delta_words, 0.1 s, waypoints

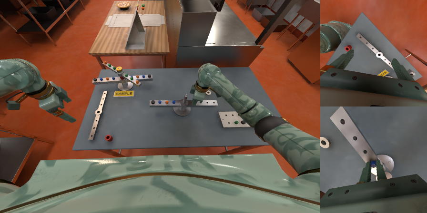R 199 534 352, -1 100 1, -33 0 -94, 16. L -402 431 241, 2 100 0, -52 0 85, 110. Base. Camera 617, 0 86 51, 100 0 0

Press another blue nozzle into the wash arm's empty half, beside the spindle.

R up 1 tipaway 0 open 13 L right 0 B500501500
